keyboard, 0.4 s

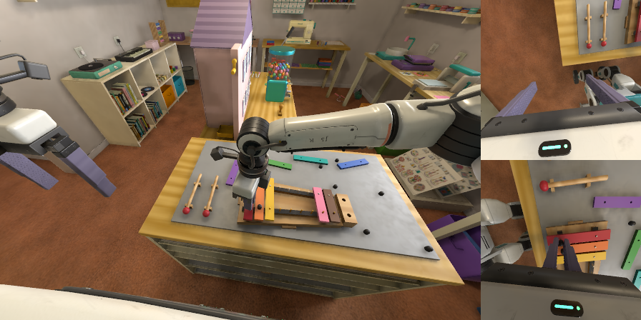R 28 453 245, 0 100 0, 39 0 92, 14. L -340 278 190, 0 100 0, 99 0 -13, 128. Base. Head 8 47. Camera 537, 0 73 69, 100 0 0

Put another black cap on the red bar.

R> a1 f8 w1 x14
